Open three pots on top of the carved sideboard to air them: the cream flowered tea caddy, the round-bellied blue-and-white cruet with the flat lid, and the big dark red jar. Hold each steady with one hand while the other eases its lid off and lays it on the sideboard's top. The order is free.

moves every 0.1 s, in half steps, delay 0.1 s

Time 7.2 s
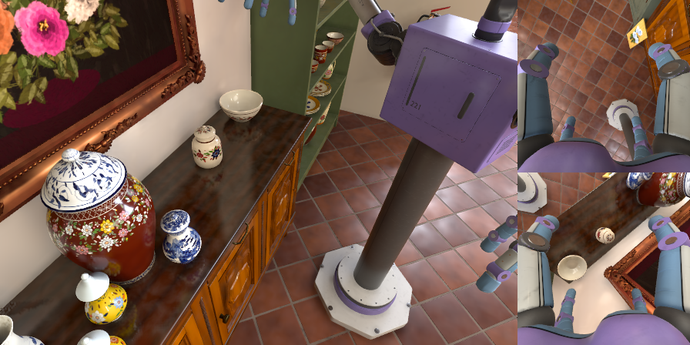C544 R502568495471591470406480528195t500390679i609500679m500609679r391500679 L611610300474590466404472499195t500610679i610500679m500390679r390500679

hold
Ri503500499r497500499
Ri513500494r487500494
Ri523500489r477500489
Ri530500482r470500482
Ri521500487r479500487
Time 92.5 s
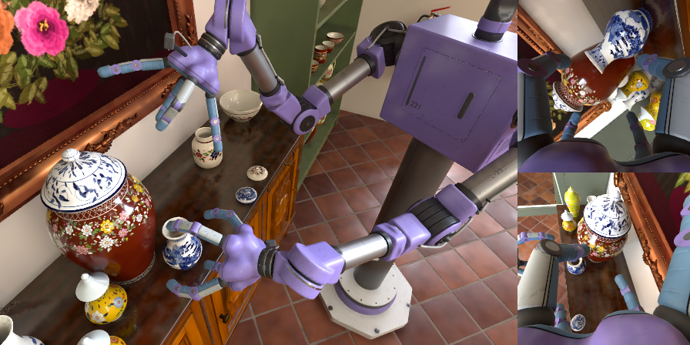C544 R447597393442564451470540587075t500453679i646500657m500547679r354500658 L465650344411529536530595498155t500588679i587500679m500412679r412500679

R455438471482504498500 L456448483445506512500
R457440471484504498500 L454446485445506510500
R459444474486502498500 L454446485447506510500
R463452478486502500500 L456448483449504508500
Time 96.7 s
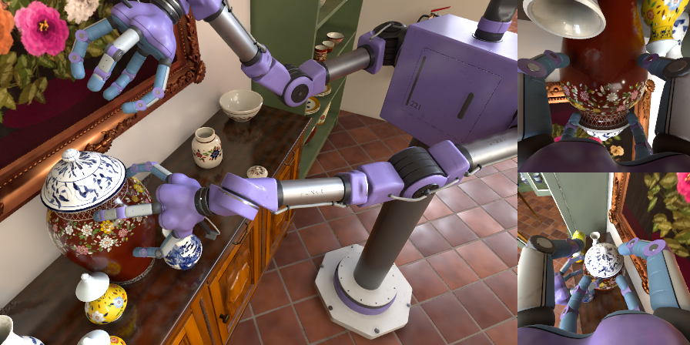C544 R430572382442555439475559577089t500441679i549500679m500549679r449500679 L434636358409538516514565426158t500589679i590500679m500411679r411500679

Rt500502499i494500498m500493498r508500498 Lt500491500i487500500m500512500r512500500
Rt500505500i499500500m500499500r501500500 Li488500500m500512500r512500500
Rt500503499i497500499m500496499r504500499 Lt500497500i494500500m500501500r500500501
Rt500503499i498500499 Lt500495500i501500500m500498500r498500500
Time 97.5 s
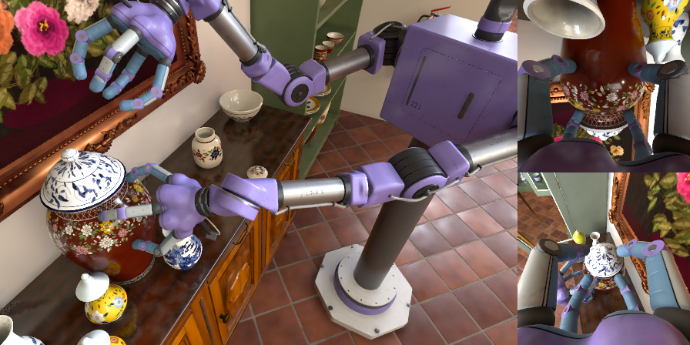C544 R430572382442555439475559577074t500452678i546500678m500546678r454500678 L434636358409538516514565426128t500570679i577499679m500423679r422500679

hold
Lt500499499i495499500m500505500
Li496499500r502499500
Lt500498500
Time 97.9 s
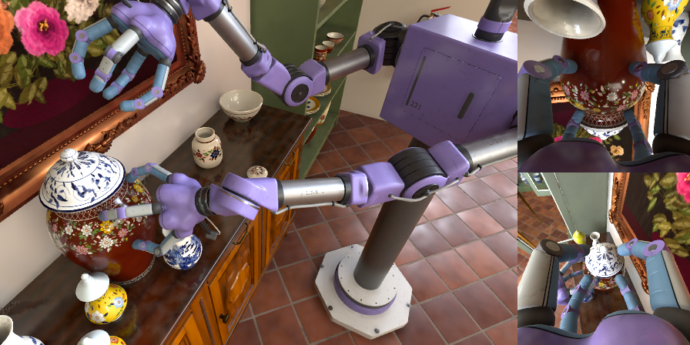C544 R430572382442555439475559577075t500453679i548500679m500547679r453500679 L434636358409538516514565426128t500572679i575500679m500424679r423501679

R495506494 Lr503499500
R486516485
R479524478
R478524478498500500500
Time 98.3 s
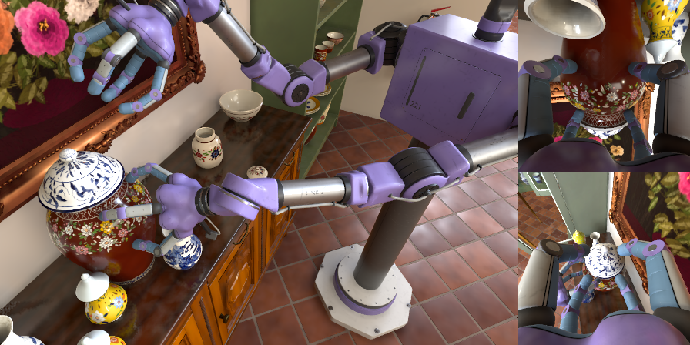C544 R429574380442555439476559577075t500453679i548500679m500547679r453500679 L434636358409538516514565426127t500571679i575500679m500424679r423501679

R480524480
R480526482
R480526480
R480526480
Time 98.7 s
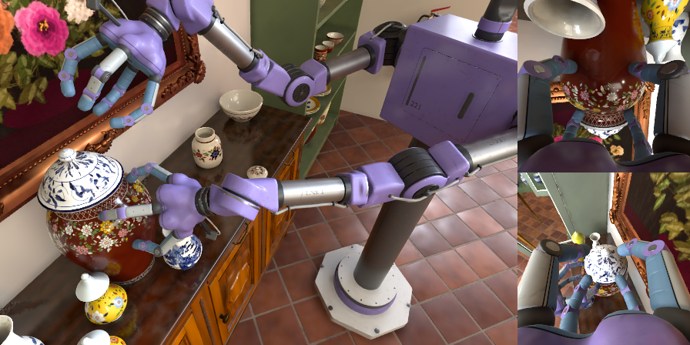C544 R424579376442554439476560576075t500453679i547500679m500547679r453500679 L434636358409538516514565426127t500571679i575500679m500424679r423501679

R482528482
R482528482
R482528480
R482528482
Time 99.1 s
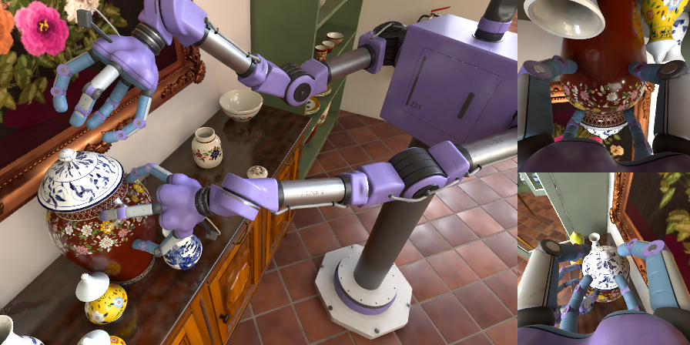C544 R420585372442554439476560576075t500453679i547500679m500547679r453500679 L434636358409538516514565426127t500571679i575500679m500424679r423501679

R489522487
R493510495
hold
hold
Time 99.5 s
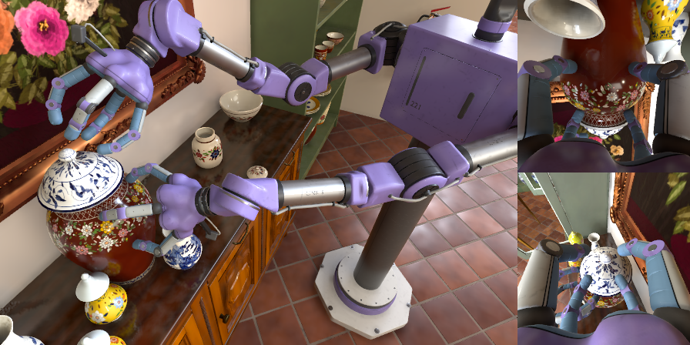C544 R418589369442554439475560576075t500453679i547500679m500547679r453500679 L434636358409538517514565426127t500571679i575500679m500424679r423501679

R498502498t500501500i499500500m500499500r501500500
R489508493502500500500t500505500i495500500m500495500r504500500
R478514486t500505500i495500500
R474516481t500505500i495500500m500495500r504500500
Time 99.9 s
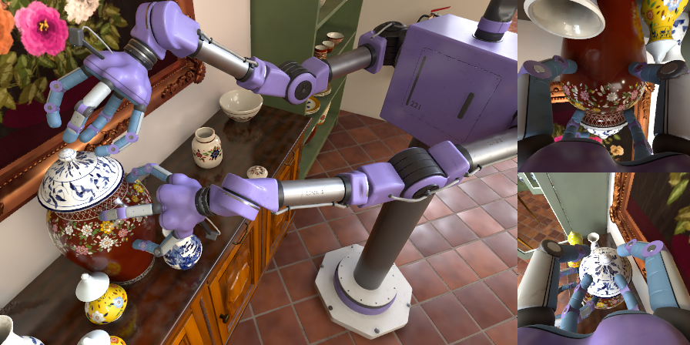C544 R416590368442555439475559577069t500456679i545500679m500545679r455500679 L434636358409538516514565426127t500571679i575500679m500424679r423501679

R474520481t500505500i495500500m500495500r504500500
R478518480t500505500i495500500m500495500r504500500
R482516484t500505500i495500500m500495500r504500500
R489510489t500505500i495500500m500495500r504500500
